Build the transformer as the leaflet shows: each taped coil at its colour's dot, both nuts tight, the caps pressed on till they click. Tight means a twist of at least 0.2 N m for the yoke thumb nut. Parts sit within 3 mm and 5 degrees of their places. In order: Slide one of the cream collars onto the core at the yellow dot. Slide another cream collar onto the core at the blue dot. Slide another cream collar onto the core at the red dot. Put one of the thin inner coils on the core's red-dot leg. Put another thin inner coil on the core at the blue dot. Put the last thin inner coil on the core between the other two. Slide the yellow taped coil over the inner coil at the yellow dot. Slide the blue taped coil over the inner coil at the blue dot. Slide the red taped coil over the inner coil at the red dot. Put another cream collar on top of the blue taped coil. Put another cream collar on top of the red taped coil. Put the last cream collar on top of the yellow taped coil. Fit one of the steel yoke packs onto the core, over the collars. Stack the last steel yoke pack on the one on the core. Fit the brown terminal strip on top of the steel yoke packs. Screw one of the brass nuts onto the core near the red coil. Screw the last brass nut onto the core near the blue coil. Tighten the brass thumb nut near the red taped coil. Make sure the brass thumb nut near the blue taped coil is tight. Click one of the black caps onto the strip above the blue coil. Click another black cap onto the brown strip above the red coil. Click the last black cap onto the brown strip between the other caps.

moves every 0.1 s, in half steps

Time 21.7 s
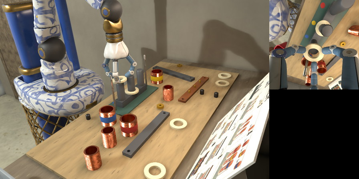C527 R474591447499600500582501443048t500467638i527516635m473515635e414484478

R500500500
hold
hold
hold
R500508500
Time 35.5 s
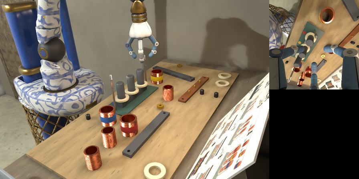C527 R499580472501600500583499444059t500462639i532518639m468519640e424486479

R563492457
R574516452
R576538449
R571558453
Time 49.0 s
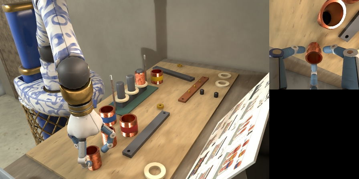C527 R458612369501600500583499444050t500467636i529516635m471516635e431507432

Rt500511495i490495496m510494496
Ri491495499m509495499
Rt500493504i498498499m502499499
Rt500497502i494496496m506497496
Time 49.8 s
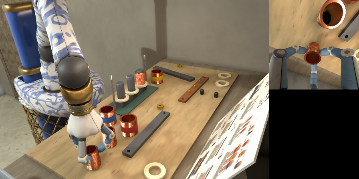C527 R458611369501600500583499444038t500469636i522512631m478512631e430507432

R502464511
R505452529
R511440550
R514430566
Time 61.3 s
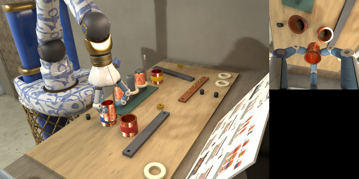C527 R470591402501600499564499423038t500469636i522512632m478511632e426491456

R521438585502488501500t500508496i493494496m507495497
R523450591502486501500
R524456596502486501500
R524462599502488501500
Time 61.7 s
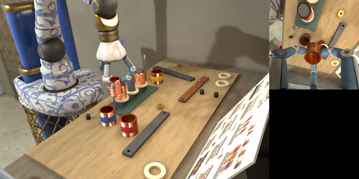C527 R475581421500600499571499430038t500469635i522512632m478511632e420486469

R525466602502488501500
R525474602502486501500i494493497m506495497
R527480603503486499500
R526488604503488499500
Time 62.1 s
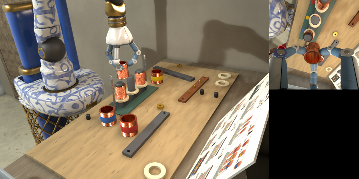C527 R480576443500600499578499437038t500469635i523511633m478511632e414484477

R525494602502488501500
R522506588500488500500t500509495m505494497
R518518571503490499500
R511530543503494499500
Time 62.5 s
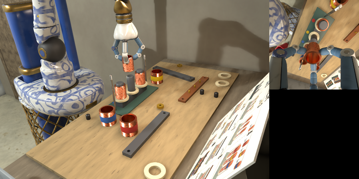C527 R484578458500600499582500443038t500469635i523511633m478511632e413484481

R504536519
R501526506
hold
R500502500
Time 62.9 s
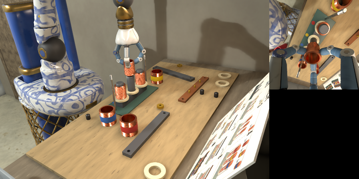C527 R485583461500600500583500444038t500469635i523511633m477511633e415484480

hold
hold
hold
R498506499
R498512499i495494497m505494498
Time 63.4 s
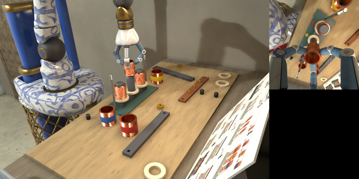C527 R485584461500600500583500444038t500469635i523511633m477511633e416484480

R500516500
R500518500
R500528500
R500542500m506494496
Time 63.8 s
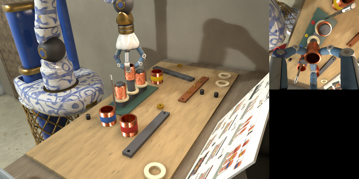C527 R485589461500600500583500444038t500470634i523510633m477511634e418485479

R499552502
R500554500
R500544500
R499530502
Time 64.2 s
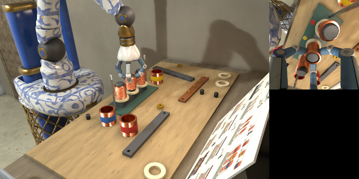C527 R485600461500600500582500443038t500470635i523510633m477511633e424486475

R497514501
hold
hold
R500498500
Ri494497498
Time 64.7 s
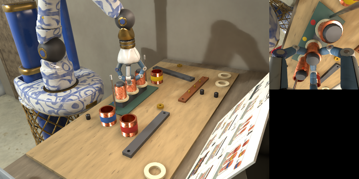C527 R485602461500600500583500444038t500470634i524510633m477510633e425486475

hold
R500500500
Rt500506498i495497498m505495497
Rt500503498i498498499m502498499
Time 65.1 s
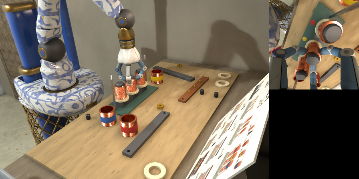C527 R485602461500600500583500444038t500470634i523510633m477511633e425486475

R500502500t500499500i501500500m500500501
Rt500499500m499501500
Rt500499500i502501500m499501500
Rt500498500i502501500m498501500
Rt500496501i504503500m496502500
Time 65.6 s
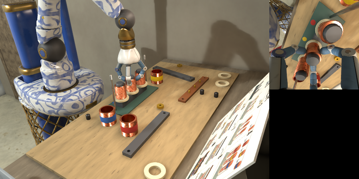C527 R485602461500600500583500444044t500467634i526511633m474512633e425486475

Ri504504501m496504501
Rt500499500i503504501
Rt500502499i501503501m499503500
hold
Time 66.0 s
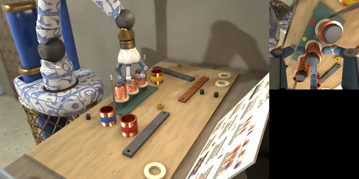C527 R485602461500600500583500444051t500466635i529516634m471516634e425486475

hold
R501498498
R500482500
R500460500
R504446505
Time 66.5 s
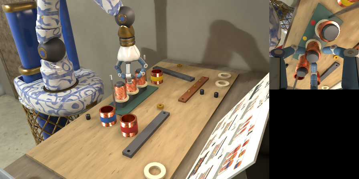C527 R485598461500600500583500444050t500467634i529516634m471516634e423486476

R509440513
R523442531
R539444551
R553454570
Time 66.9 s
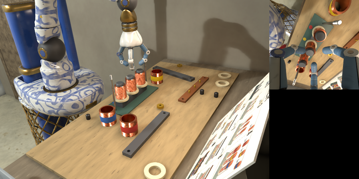C527 R490585467500600500583500444050t500467634i529516634m471516634e419485479

R557466577
R560480581
R561492582
R561510582
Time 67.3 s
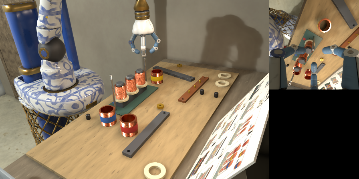C527 R502580484499600500582500443050t500467634i529516634m471516634e428487480

R559530578
R547554564
R534574548
R517574525
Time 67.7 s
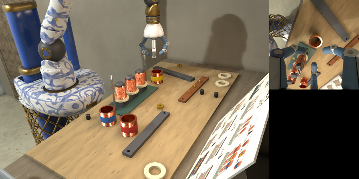C527 R513591498499600500582501443050t500467634i529516634m471516634e442493481

R508564510
R502540501
R498518499
R498504499
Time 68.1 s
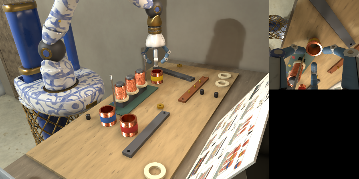C527 R514600499500600500583500444050t500467634i529516634m471516634e447496481

hold
hold
R500516496t500498503i504503505m496502505
R500532493t500492510i507505511m492505512
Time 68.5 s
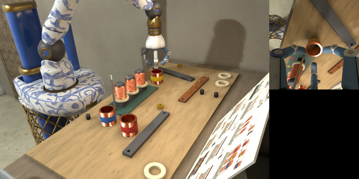C527 R514602499500600500583500444055t500465636i531518637m469518637e448496481

R499542494t500492510i507505510
R497542498
R498534499
R500524500
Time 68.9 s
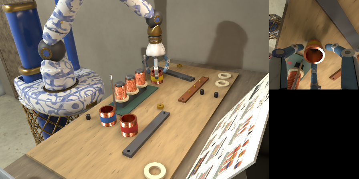C527 R514610498500600500583500444069t500459645i537522645m463521646e452498481

R500512500
Rt500499500
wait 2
Rt500504495i495497494m504497494
Rt500508491i490494487m509495487
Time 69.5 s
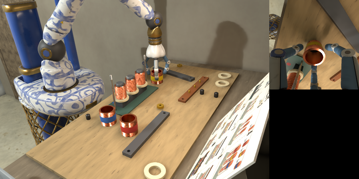C527 R514611498500600500583500444066t500459644i535521644m465520644e452499481

Rt500511488i490494488m509495488
Rt500510492i495497496m509495493
Rt500507499i499499501m502499501
Rt500502504i494496499m506496500
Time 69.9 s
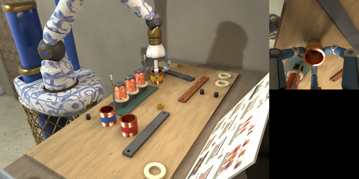C527 R514611498500600500583500444053t500466636i530518636m470518635e452499481

Rt500505502i488492496m511493497
Rt500507499i487492495m513492495
R500494500m512493496
R498482499t500508498i488494496
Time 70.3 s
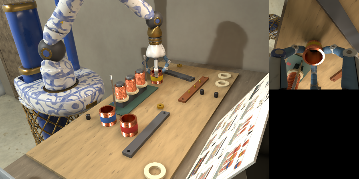C527 R514611498500600500583500444052t500465640i529516636m471516636e452499481

R500458500m511494496
R500430500t500509497
R500406500
R498396499
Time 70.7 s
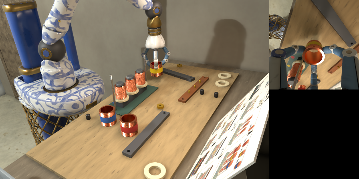C527 R514598498500600500583500444052t500465640i529516637m471516637e446495481

R494392494
R490394486
R483396475
R473404464
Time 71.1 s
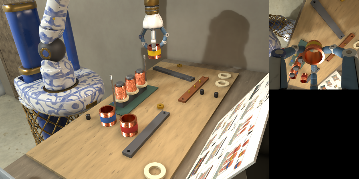C527 R511576496500600500583500444052t500465640i529516637m471516637e435489481

R463416450
R450432437
R442456427
R438480419
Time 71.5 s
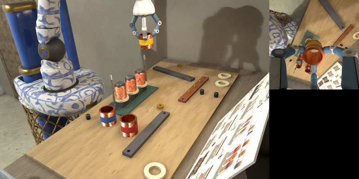C527 R501562483501600500583500444052t500465640i529516637m471516637e421485481

R437504417
R439526421t500510496i489495496
R446550429
R455568440
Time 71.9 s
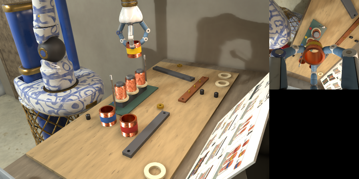C527 R490566469501600501583500444051t500465640i529517637m471516637e412484482

R468572458
R482566479
R493546493
R498520499
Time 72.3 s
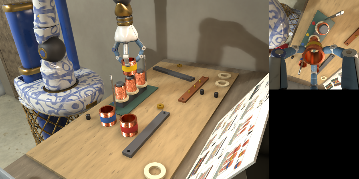C527 R484581461500600500583500444051t500465640i529517637m471516637e414484481

R500504500
hold
hold
hold
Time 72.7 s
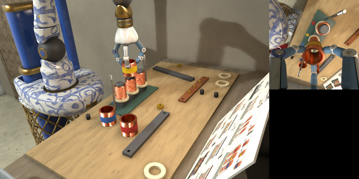C527 R484582461500600500583500444051t500465640i529517637m471516637e414484481

R499506502
R499514502
R497518501
R497518501
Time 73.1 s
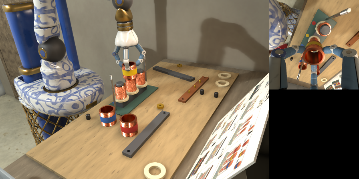C527 R484586462500600500583500444051t500465640i529517637m471516637e415484480

R499520502
R500526500
R500542500
R500554500t500510495m511495496
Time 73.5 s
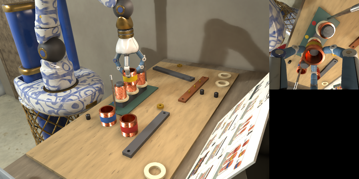C527 R484594462500600500583500444051t500465640i529517637m471516637e419485478

R500550500
R500538500
R497520501
hold
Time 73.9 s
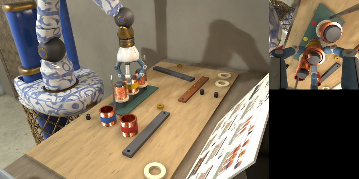C527 R484600462500600500582500443051t500466639i529517637m471517637e424486476

hold
R500500500
R500498500
hold
hold
hold
R500498500
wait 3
Ri489495496m510493496
R500500500t500505498i495497498m505497498
R500502500t500500501i500500501m500500501
Rt500499501i501500502m500501502
Rt500498502i501501503m499501503
Rt500499502i501501503m499501503
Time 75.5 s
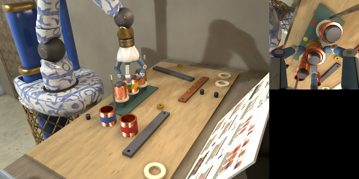C527 R484601462500600500583500444056t500464641i531519639m469518639e424486476

hold
Rt500499502
Rt500498500i501500500m499500500
Ri502500500m498500500
R500498500
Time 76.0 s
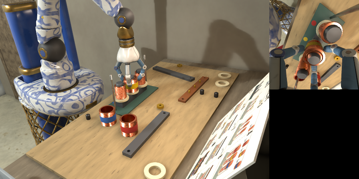C527 R484601462500600500583500444059t500462642i532519641m468519641e424486476

R500486500t500499499m499501500
R500466500m499501500
R494444494500498500500
R491428485500496500500
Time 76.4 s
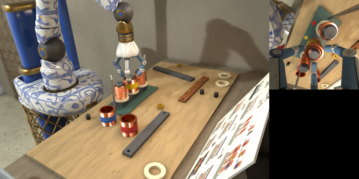C527 R484594461500600500583500444061t500461641i533519641m467520641e419485478

R482426465500492500500
R472432444499486502500
R464448427501482503500
R458466418501482503500
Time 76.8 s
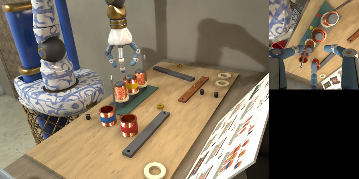C527 R479581453501600500587499451062t500461641i533519641m466520641e411483481

R456484413499484502500
R454500409499484502500
R455522414499484502500
R459542419499482502500
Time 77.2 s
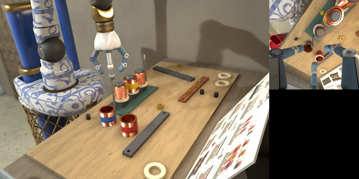C527 R470579434500600501592500462062t500461641i533519641m466520641e411484478

R466560435499482502500
R475578450498484499500
R485580471498488499500
R493568488
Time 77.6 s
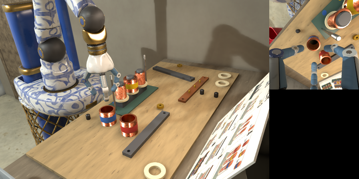C527 R463594421500600501597500474062t500461641i533519641m466520641e417486470

R497544498497498501500
R500520500
hold
hold
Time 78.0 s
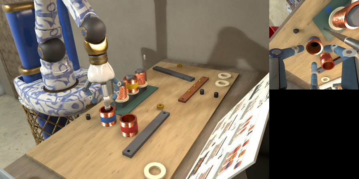C527 R463600421500600500597500475062t500461641i533519641m466520641e420487467

R500500500
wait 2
R500502500i501501500
R501514503t500496505i504502505m496502505
R501530503
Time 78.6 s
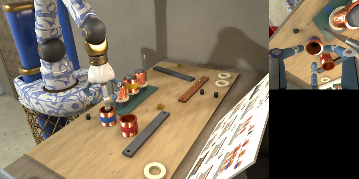C527 R463601421500600500597500475065t500460642i535520642m465520642e421487467

R501540503t500497503
R499542502m500500501
R499534502
R500522500
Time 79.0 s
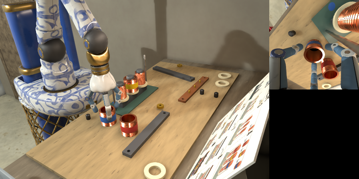C527 R463610422500600500597500475070t500457645i537521646m463522646e425489463

R500510500
R500504500
hold
hold
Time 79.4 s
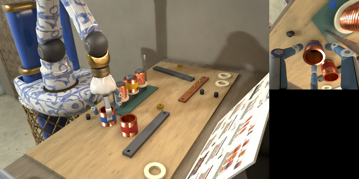C527 R463611422500600500597500475070t500457645i537521646m463522646e426489462

Rt500503497i498499497m502499497
Rt500507492i493496490m507496490
Rt500511489i490495488m510494488
Rt500512491i491495491m510494491
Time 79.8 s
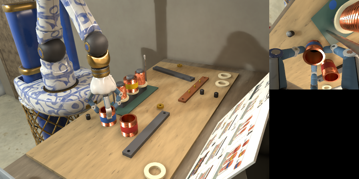C527 R463611422500600500597500475054t500464638i530517637m470518637e425489462

Rt500508496i501501500m499500500
Rt500504502i496498500m504498500
Rt500503503i491494498m509494498
Rt500505501i486491495m514492495
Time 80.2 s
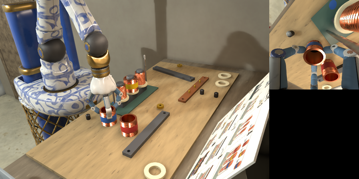C527 R463611421500600500597500475052t500466639i530517637m470517636e425489462

R500496500t500506499
R499486502t500507498
R500468500i488495496m512495496
R500440500t500509497
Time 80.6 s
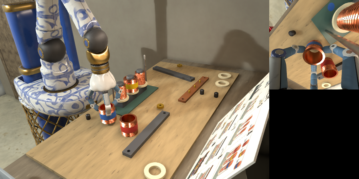C527 R463608422500600500597500475052t500465640i530516637m471516636e424488464

R500414500
R501394503500504500500
R503388507502510501500
R508388517502518501500
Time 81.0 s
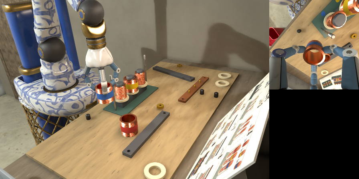C527 R463585423500600500595500470051t500466640i530517637m471516637e414485473

R512390526500524500500
R517396537500526500500
R522400547502528501500
R525410557502528501500
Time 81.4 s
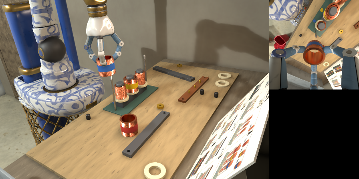C527 R466566430500600499589500455051t500466640i530517637m471516637e407483481

R530424564502524501500
R528454563500520500500
R527486558501518498500
R520524544503518499500
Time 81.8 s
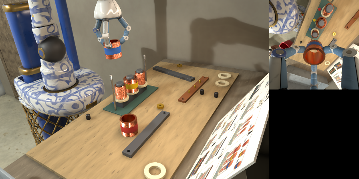C527 R473556444500600499580499440051t500466640i530517637m471516637e404483485

R513556532502516501500
R506584516500512500500
R503598507
R501588503
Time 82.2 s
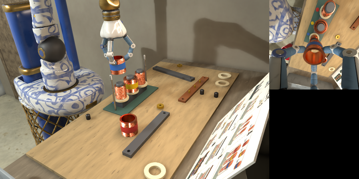C527 R474575447499600500575500434051t500466640i530517637m471517637e407483483

R500566500501500498500
R497538501t500509496m512496496
R498512499
hold
